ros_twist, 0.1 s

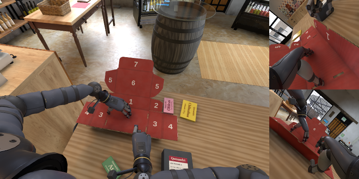R 330 92 881, 46 17 -87, 81 32 49, 31, tips 15 15 107, 16 78 107, 6 44 74, -10 40 66, -21 40 59. L 446 242 815, 2 -3 -100, -16 99 -3, 96, tips 16 13 122, 21 -106 124, 4 -108 125, -13 -107 122, -28 -104 102. Base. Head 20 50. Camera 117 26 1495, 61 22 -76, 34 -94 0

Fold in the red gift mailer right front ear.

right_twist: {linear: {x: -0.023, y: -0.067, z: 0.036}, angular: {x: -0.04, y: 0.15, z: 0.68}}
right_gripper: {position: 0.031}
right_thumb: {thumb_x: 0.000, thumb_y: 0.000, thumb_z: 0.000}
right_index: {index_x: 0.000, index_y: 0.000, index_z: 0.000}
right_middle: {middle_x: 0.000, middle_y: 0.000, middle_z: 0.000}
right_ring: {ring_x: 0.000, ring_y: 0.000, ring_z: 0.000}
right_little: {little_x: 0.000, little_y: 0.000, little_z: 0.000}
left_twist: {linear: {x: 0.000, y: 0.000, z: 0.000}, angular: {x: 0.00, y: 0.00, z: 0.00}}
left_gripper: {position: 0.089}
left_thumb: {thumb_x: 0.000, thumb_y: 0.000, thumb_z: 0.000}
left_index: {index_x: 0.000, index_y: 0.000, index_z: 0.000}
left_middle: {middle_x: 0.003, middle_y: 0.021, middle_z: 0.001}
left_ring: {ring_x: 0.000, ring_y: 0.000, ring_z: 0.000}
left_little: {little_x: 0.000, little_y: 0.000, little_z: 0.000}
cmd_vel: {linear: {x: 0.000, y: 0.000}, angular: {z: 0.00}}
head: {pan: 0.00, tilt: 0.00}
